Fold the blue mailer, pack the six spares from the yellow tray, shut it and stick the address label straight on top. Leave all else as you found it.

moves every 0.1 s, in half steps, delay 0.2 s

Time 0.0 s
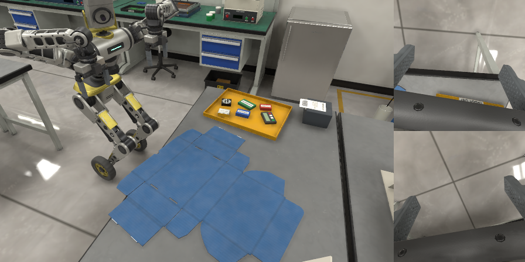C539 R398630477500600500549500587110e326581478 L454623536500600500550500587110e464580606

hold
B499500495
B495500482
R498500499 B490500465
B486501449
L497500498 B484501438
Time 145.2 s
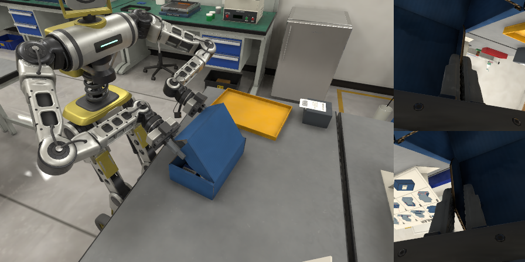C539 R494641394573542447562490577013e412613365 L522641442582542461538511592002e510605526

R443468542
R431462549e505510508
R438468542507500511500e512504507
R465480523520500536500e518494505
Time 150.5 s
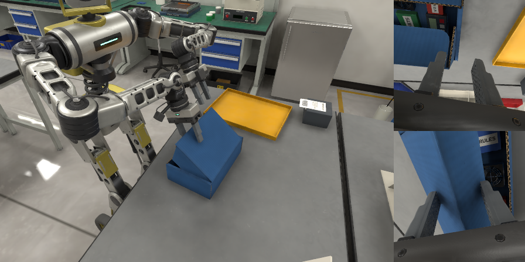C539 R499642411536591478422542547053e434585368 L511628457539588471566496575034e512592538

R491532506498500496500 L537484542520566510500
R492514505512500522500 L535486541520562510500
R493502503521500534500 L523490527513542506500
R493502503521500537497
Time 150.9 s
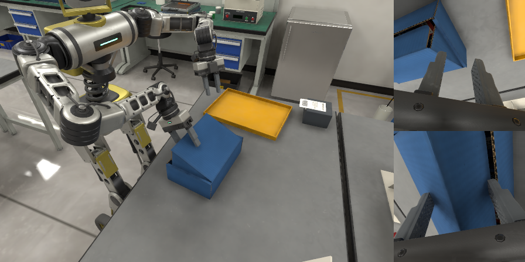C539 R496649413545585472428553544071e433590368 L519625466517594470593494535034e507583553

R493512503515500526500
R492526505507500511500 L500500500502500501500
R493536503
R494538501
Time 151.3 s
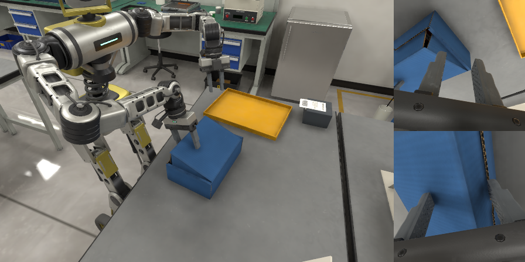C539 R495650414528595483419533549070e433588368 L521624468512595472597495523034e507582554

R497532501 L500502500
R497526501
R500518500
R500506500
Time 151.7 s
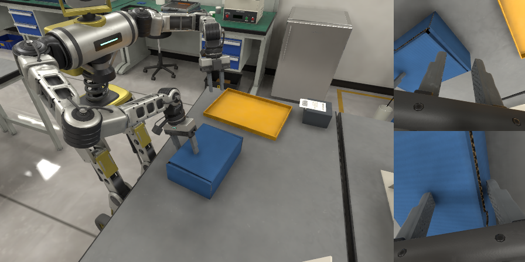C539 R494657414527595484419531549068e433592369 L521624468511596473597495523034e507582554

R500482496503500507500
R500454488506500509460
R488436474513498506460
R472430461519496500460e444462446
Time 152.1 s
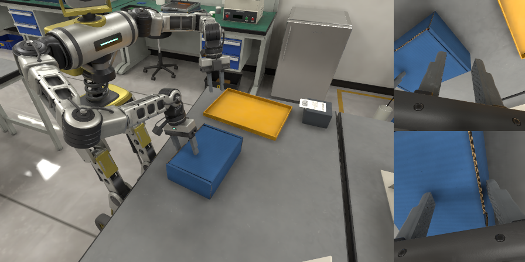C539 R494656414524596485418528549068e433592369 L521624468511596473597495523034e507582554

R465428454523496498471
R465428454524496496500
R465428454522494495500
R466430457521494497500
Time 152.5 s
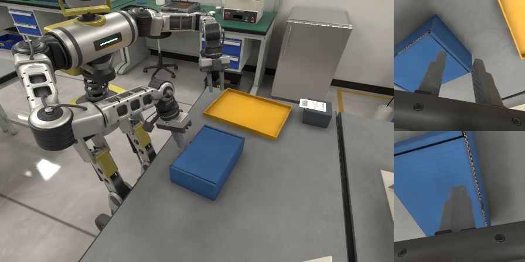C539 R488641406525597499417521551000e423585360 L521624468511596473597495523034e507582554

R478454472514498497500
R492484490506500499500
R500500500
hold
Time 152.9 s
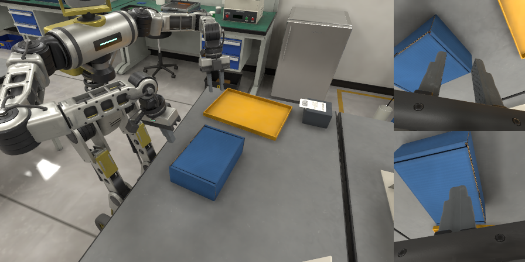C539 R482629398528595512416518551000e408581352 L521624468511596473597495523034e507582554

hold
hold
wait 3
B504500497
B516500488
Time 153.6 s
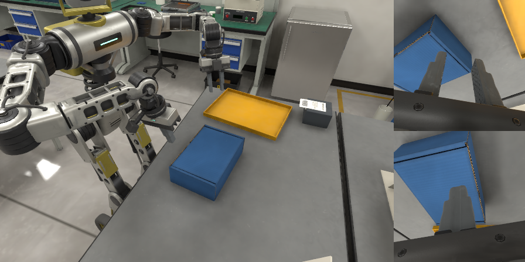C539 R482629398527595512416518551000e407581352 L521624468511596473597495523034e507582554

R501502498 L503502499 B530499478
R503504495 L506504494 B537499472
B533499475
B519500485
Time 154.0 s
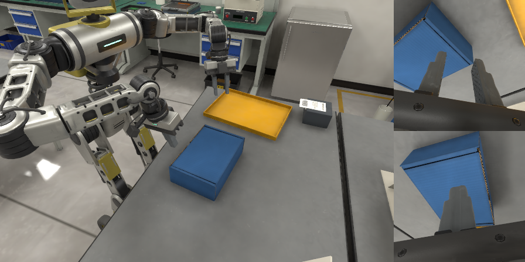C539 R486629390528595511418518555000e408581348 L528624458510596472598495518034e515582547

L497496505
hold
hold
hold
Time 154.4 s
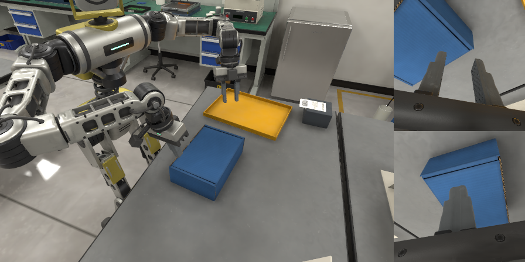C539 R488629383528595510420518558000e410581343 L533624450509596472599495515034e526582536

hold
hold
L538500526502506489500
L575500550507512478500
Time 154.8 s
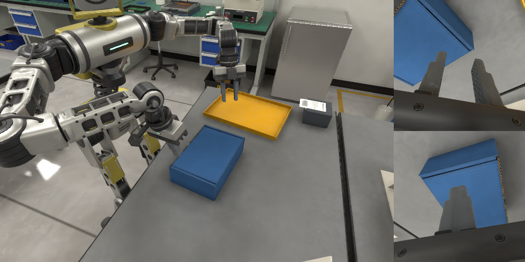C539 R488629384528595510420518558000e410581343 L533624450509596472599495515034e525582537

L593500563509514475500
L591500562507514474500
L592498560507514474500
L591498562507514474500
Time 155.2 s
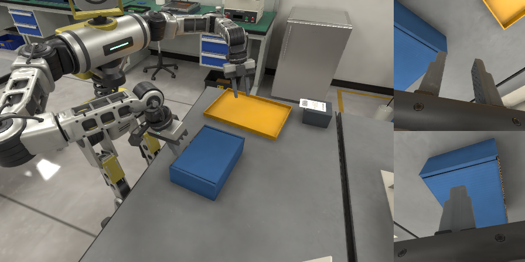C539 R488629384528595510420518558000e410581343 L548624460520595475598480506034e522580543

L591498562507512474500
L589498561507512474500
L590498559508514472500
L590498559508514472500
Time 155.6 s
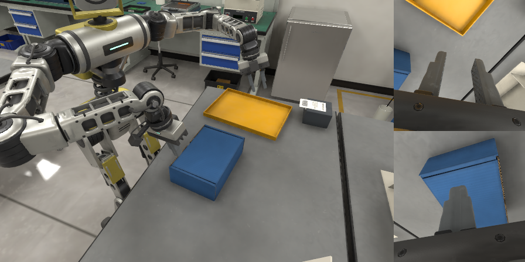C539 R488629384528595510420518558000e410581343 L568624473536590477592462495034e517578550

L590498559507514474500
L589500561507514474500
L586506562507514474500
L583514564507512474500
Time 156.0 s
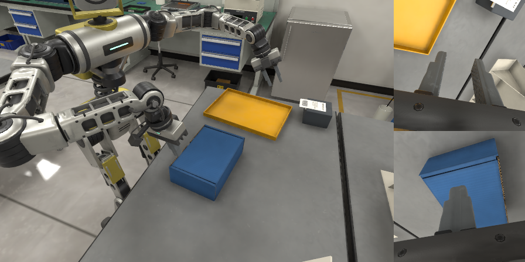C539 R488629384528595510420518558000e410581343 L587623485550583477582446483034e514577554

L572524562501508465500
L559530556493506458500
L537524540492504464500
L518516521492500476500
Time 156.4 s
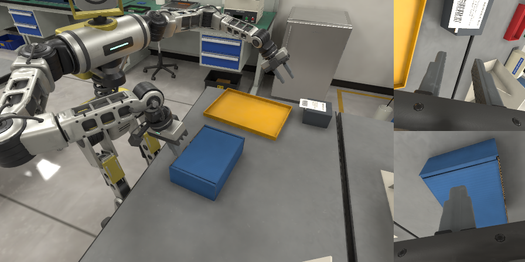C539 R488629384528595510420518558000e410581343 L604627498566570474566429476034e512577556

L510510514491500480500
L510510514493500481500
L510512514493500481500
L510512511493498481500
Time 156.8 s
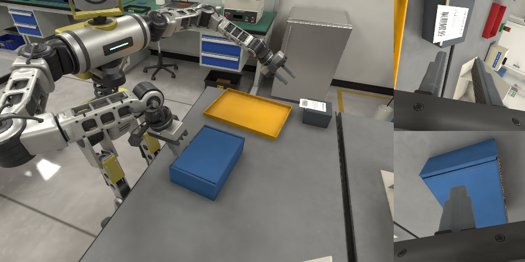C539 R488629383528595510420518558000e410581343 L608630504578555470551416480034e509577559

L508510510493500484500
L507510511493500484500
L506512513493500484500
L505512510493500484500
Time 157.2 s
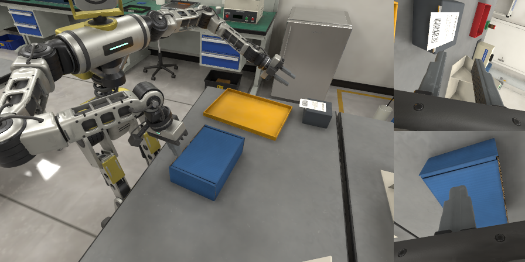C539 R488629384528595510420518558000e410581343 L610633506584543468540410484034e509578559

L505510510493500484500
L505510510493500484500
L505510510493500484500
L505510510492500483500
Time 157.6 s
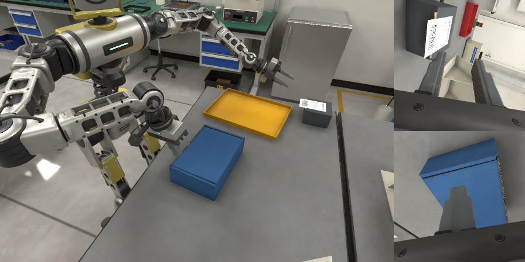C539 R488629384528595510420518558000e410581343 L611635509588532466530405488034e509581559

L504508509494500487500
hold
L500500500499500497500
hold
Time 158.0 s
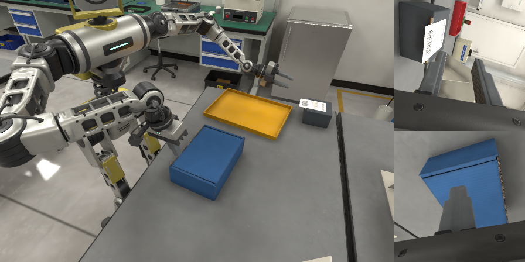C539 R488629384528595510420518558000e410581343 L612637511591521465520402492034e509585558

L500500500
L505508496
L514526485
L519542477
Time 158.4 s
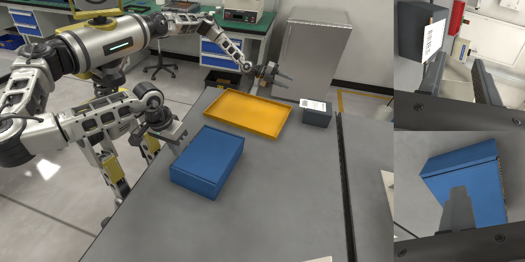C539 R488629384528595510420518558000e410581343 L612637511591521464519402492034e509585558

L523548474
L522550473e509560463
L521554471
L521554471
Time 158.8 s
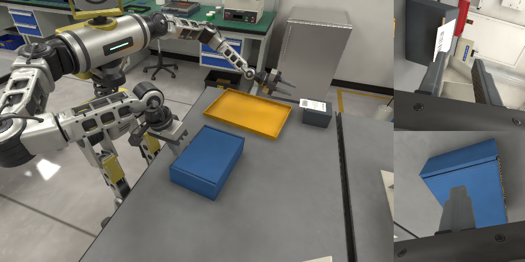C539 R488629384528595510420518558000e410581343 L616646506591521464519402492034e511594553

L529538473
L538522477
L546510479
L540504485
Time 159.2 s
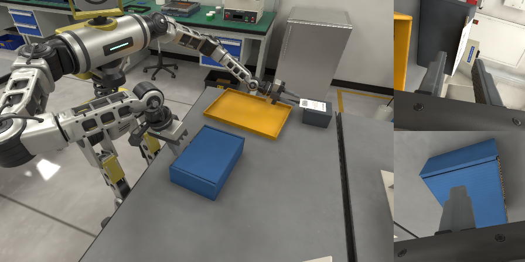C539 R488629384528595510420518558000e410581343 L622655500591521464519402493034e514605543

L521500492500500500500
hold
hold
L499500502500500500466
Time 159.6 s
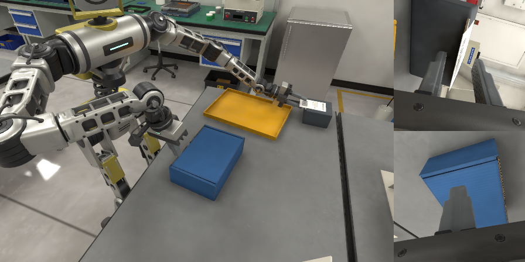C539 R488629384528595510420518558000e410581343 L628656497591521464519402492034e519607533

hold
hold
hold
L499498502
